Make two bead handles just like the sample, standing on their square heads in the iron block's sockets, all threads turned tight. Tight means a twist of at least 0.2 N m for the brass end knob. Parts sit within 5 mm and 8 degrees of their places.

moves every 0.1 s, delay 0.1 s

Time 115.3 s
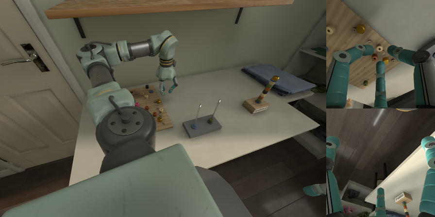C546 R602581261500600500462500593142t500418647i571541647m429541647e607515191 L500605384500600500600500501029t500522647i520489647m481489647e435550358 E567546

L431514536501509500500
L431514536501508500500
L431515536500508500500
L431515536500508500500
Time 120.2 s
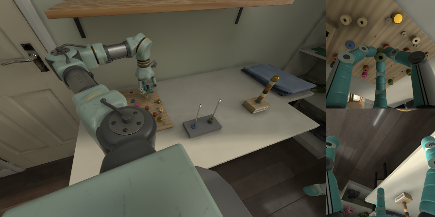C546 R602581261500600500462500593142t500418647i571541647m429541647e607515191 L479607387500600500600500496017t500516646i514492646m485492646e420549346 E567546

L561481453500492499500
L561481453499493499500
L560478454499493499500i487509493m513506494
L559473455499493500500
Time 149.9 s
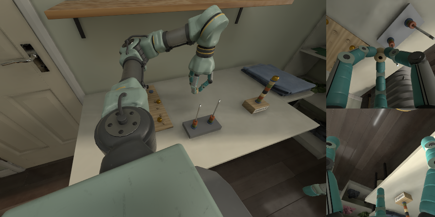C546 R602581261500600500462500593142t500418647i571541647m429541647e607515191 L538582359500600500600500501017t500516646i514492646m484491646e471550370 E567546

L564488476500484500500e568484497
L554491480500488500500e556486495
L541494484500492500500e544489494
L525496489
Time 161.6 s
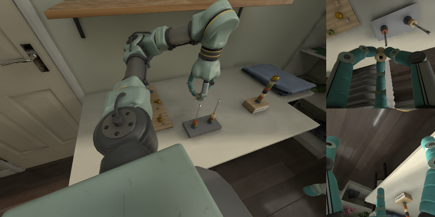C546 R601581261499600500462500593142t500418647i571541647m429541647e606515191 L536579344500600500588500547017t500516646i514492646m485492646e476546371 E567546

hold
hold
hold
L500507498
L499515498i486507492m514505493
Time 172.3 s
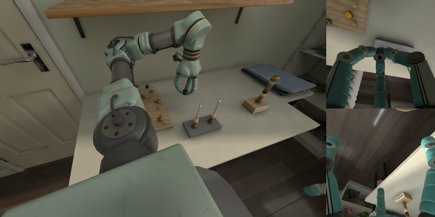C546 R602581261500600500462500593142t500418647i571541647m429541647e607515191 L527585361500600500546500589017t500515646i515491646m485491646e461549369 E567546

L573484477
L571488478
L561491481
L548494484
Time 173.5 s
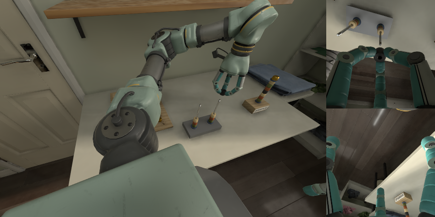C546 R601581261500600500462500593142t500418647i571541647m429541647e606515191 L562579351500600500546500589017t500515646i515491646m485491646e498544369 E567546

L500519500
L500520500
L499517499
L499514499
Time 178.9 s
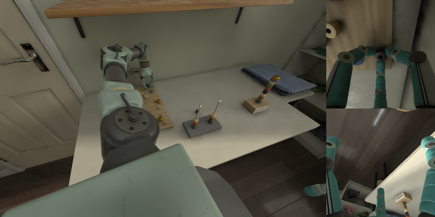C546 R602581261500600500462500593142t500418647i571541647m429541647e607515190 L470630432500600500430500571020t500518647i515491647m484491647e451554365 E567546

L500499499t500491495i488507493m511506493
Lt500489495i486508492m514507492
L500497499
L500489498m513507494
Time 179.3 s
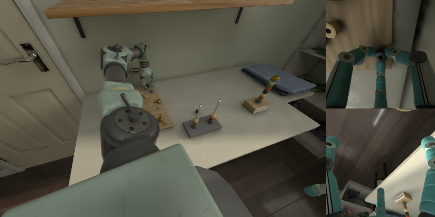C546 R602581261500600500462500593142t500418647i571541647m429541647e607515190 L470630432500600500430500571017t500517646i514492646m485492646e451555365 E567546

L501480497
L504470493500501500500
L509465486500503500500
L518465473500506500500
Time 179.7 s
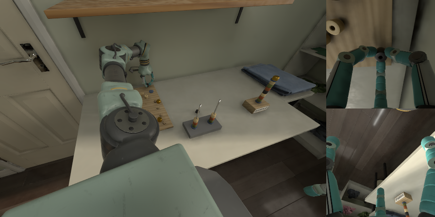C546 R602581261500600500462500593142t500418647i571541647m429541647e607515190 L471625431500600500430500571017t500517646i514492646m485492646e448553364 E567546

L529469460500510500500e473494489
L536473450500512500500
L541476444500514500500
L543477441500515500500
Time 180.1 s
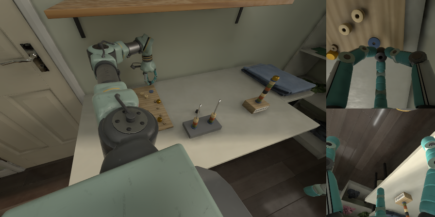C546 R602581261500600500462500593142t500418647i571541647m429541647e607515190 L478617422500600500436500577017t500517646i514492646m485492646e442551361 E567546

L544478440500516500500
L544478439499517500500
L543479439499517500500
L543479440499517500500e507503505
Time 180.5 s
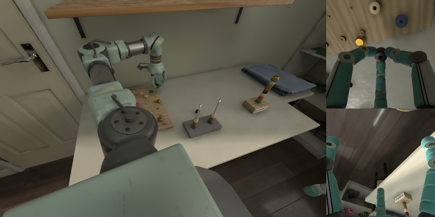C546 R602581261499600500462500593142t500418647i571541647m429541647e607515191 L491611405500600501449499586017t500517646i514492646m485492646e437550359 E567546

L544479440500517499500m514506493
L545479440500517499500
L544479440500518500500
L543477441499518500500
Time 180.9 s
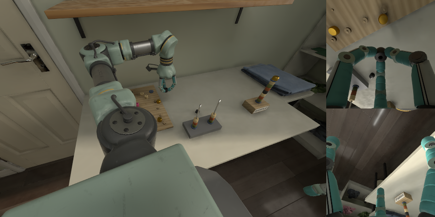C546 R602581261500600500462500593142t500418647i571541647m429541647e607515191 L505605387500600501465499594017t500516646i514492646m485491646e440550360 E567546

L542473443499517500500
L539464446499517500500
L536456450499516500500
L534451452500516500500
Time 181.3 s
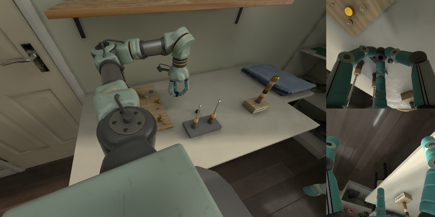C546 R602581261499600500462500593142t500418647i571541647m429541647e607515191 L519596368500600500485500599017t500516646i514492646m485491646e452551366 E567546

L534452453500515500500
L536460450500515500500
L538469448500513500500
L534479453500510500500t500491496i485507492
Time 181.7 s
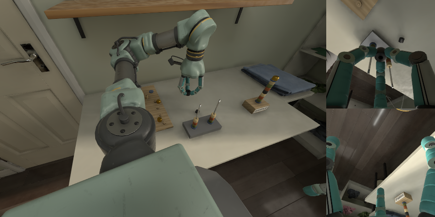C546 R602581261500600500462500593142t500418647i571541647m429541647e607515191 L529584356500600501499499600017t500516646i514492646m485491646e465550369 E567546

L527486462e547491503
L516492476499503500500e529495501
L508496487e515496500
hold
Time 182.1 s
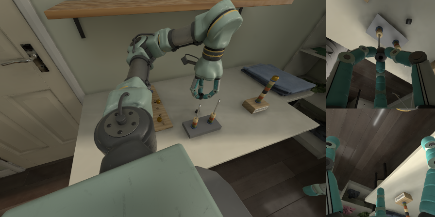C546 R601581261499600500462500593142t500418647i571541647m429541647e606515191 L538579344500600501507499600017t500516646i514492646m485491646e480548371 E567546

hold
hold
hold
L500506498
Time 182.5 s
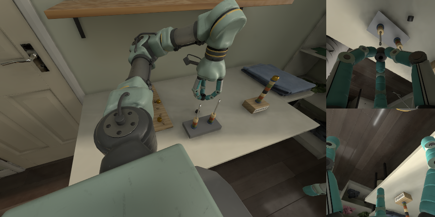C546 R601581261500600500462500593142t500418647i571541647m429541647e606515191 L539579343500600500508500600017t500516646i514492646m485491646e481547371 E567546

L499514498
L499519499
L499520499
L499517499
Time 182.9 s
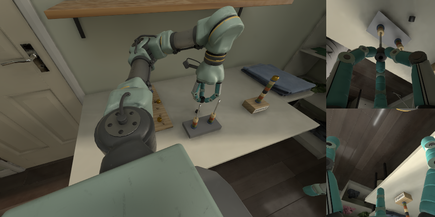C546 R601581261500600500462500593142t500418647i571541647m429541647e606515191 L539583343500600500508500600017t500516646i514492646m485491646e480549371 E567546

L499514499
L499509498
hold
hold
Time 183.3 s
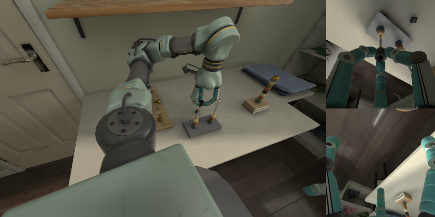C546 R601581261500600500462500593142t500418647i571541647m429541647e607515191 L539587343500600500508500600017t500516646i514492646m485491646e479552371 E567546

L500499499
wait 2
L500510499
L500524499
L499542499
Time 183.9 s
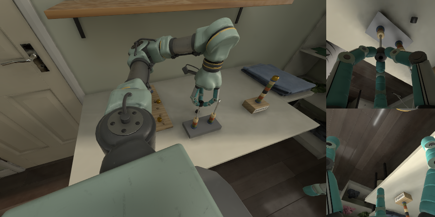C546 R601581261500600500462500593142t500418647i571541647m429541647e606515191 L539589343500600500508500600017t500516646i514492646m485491646e479553371 E567546

L499552499
L499551498
L499543498t500494498i489505495m511506495
L499528498t500498499i496502498m504502498
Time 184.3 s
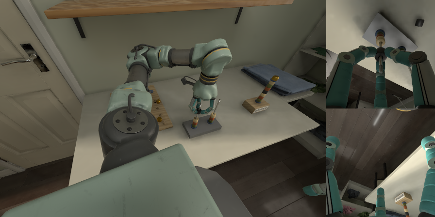C546 R601581261500600500462500593142t500418647i571541647m429541647e607515191 L539602343500600500508500600017t500516646i514492646m485491646e476557371 E567546

Lt500501500i501500500m499500500
Lt500502500i502499500m498499500
Lt500503500i503498500m497498500
hold
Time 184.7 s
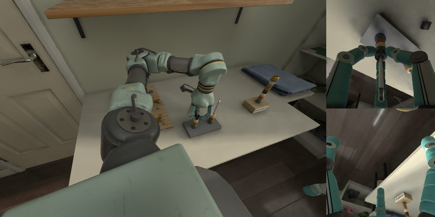C546 R601581261500600500462500593142t500418647i571541647m429541647e607515191 L539609343500600500508500600021t500519646i516491647m483491647e475560371 E567546

hold
Lt500501500i502499500m499499500
L500496499t500501500i502499500m499499500
L499487499t500502500
L500473499
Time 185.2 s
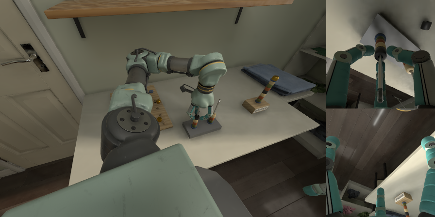C546 R601581261500600500462500593142t500418647i571541647m429541647e607515191 L539609343500600500508500600027t500521646i519489647m481489646e475559371 E567546

L499455499
L499440499
L497435499
L494438500
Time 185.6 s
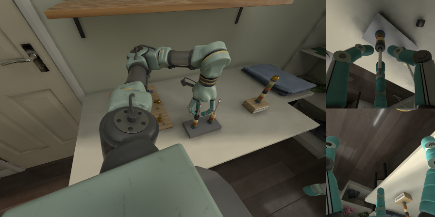C546 R601581261500600500462500593142t500418647i571541647m429541647e607515191 L539599343500600500508500600029t500523646i520489647m481489647e476556371 E567546

L483453502500501500500
L471471506500502500500
L454490511500503500500
L442505515500505500500
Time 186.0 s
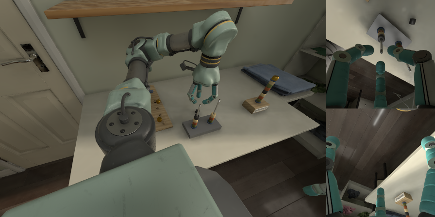C546 R601581261499600500462500593142t500418647i571541647m429541647e606515191 L534583345500600500509500600029t500523646i520489647m481489647e472550371 E567546

L434516517500506500500
L431524518500507501500
L431528517500507501500
L431530517500507501500e415495458
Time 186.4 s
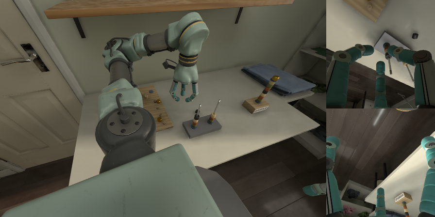C546 R601581261500600500462500593142t500418647i571541647m429541647e607515191 L518587349501600500514500599029t500523646i520489647m481489647e453550366 E567546

L432531517500507500500e419495452
L432531517500507500500e427498449
L432531517501507500500
L431531517501507500500
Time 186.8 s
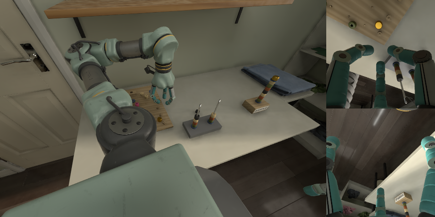C546 R602581261499600500462500593142t500418647i571541647m429541647e607515191 L495597356500600499522501598029t500523646i520489647m481489647e423548349 E567546

L431531517501508500500
L431531517500507500500e456498447
L431530517500507500500e463499450
L431530518500507500500e469502454
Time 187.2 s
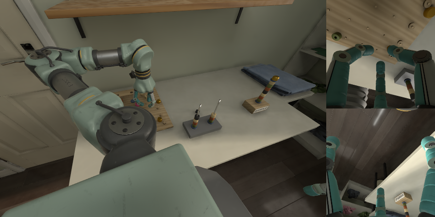C546 R602581261499600500462500593142t500418647i571541647m429541647e607515191 L477606361500600500529500596029t500523646i520489647m481489647e411547336 E567546

L432531518501506500500
L434531517501506500500
L445528514
L458524510
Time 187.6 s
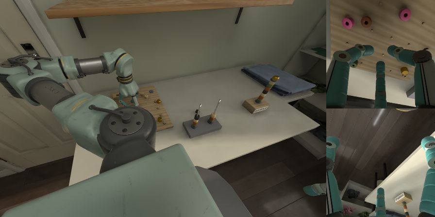C546 R602581261499600500462500593142t500418647i571541647m429541647e607515191 L457616367501600500535500594029t500523646i520489647m481489647e402548323 E567546

L475516506
hold
hold
L498500499
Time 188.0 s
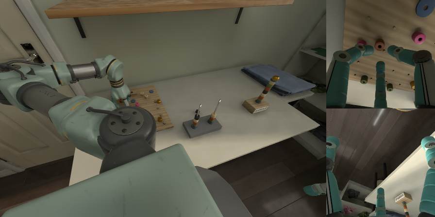C546 R602581261500600500462500593142t500418647i571541647m429541647e607515191 L446622369500600500537500593029t500523646i520489647m481489647e400549318 E567546

hold
hold
L500506499
L500514499e500512502
L500521499
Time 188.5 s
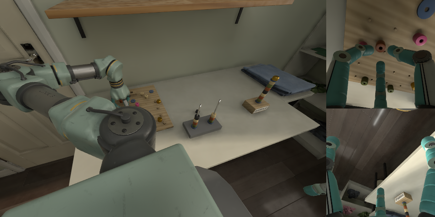C546 R602581261500600500462500593142t500418647i571541647m429541647e607515191 L446623370500600500537500593029t500523646i520489647m481489647e400550318 E567546

L500522499
L499516499
hold
hold
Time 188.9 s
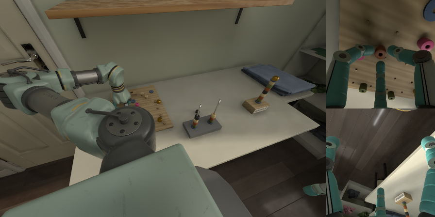C546 R602581261500600500462500593142t500418647i571541647m429541647e607515191 L446630369500600500537500593029t500523646i520489647m481489647e400554319 E567546

Lt500497500i496502500m503502500
Lt500490500m504502500
Lt500493501i495503500m504502500
Lt500496500i495503500m504503500
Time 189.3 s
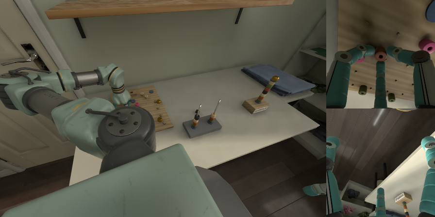C546 R602581261500600500462500593142t500418647i571541647m429541647e607515191 L446630370500600500537500593023t500519646i517490647m483490647e400554319 E567546

Lt500499499i497502499m503502499
Lt500495497i492505496m508505496
Lt500490495i487507493m513507493
Lt500489495i486507492m514508492
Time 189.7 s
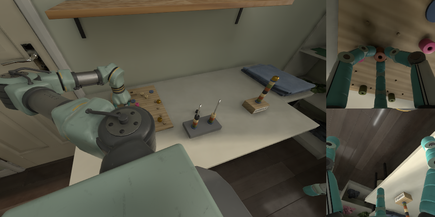C546 R602581261500600500462500593142t500418647i571541647m429541647e607515191 L446630369500600500537500593019t500516646i515491647m484491647e400554319 E567546

L500497499m513507493
L500489499
L502480499
L507469498
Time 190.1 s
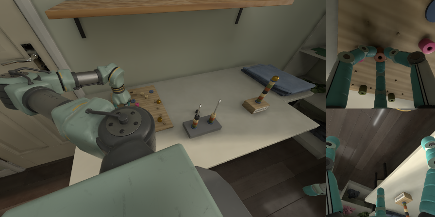C546 R602581261500600500462500593142t500418647i571541647m429541647e607515191 L446630369500600500537500593017t500515646i515492646m485491646e400554319 E567546

L516462496e505484508
L533461493e509486516
L549463490e516491528
L561466488e521494537
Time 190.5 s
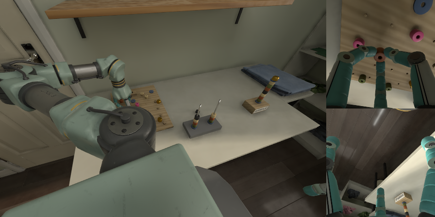C546 R602581261500600500462500593142t500418647i571541647m429541647e607515191 L450620369500600500537500593017t500515646i515492646m485491646e401549320 E567546

L567467488e528495545
L569468487e533497549
L569468487e539499552
L569468486e546501554
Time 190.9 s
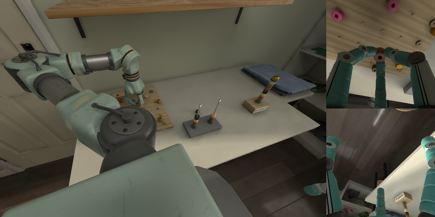C546 R602581261500600500462500593142t500418647i571541647m429541647e607515191 L472609366500600500537500593017t500515646i515492646m485491646e410547335 E567546

L570467487e551503555
L570467487
L569465487
L568464487
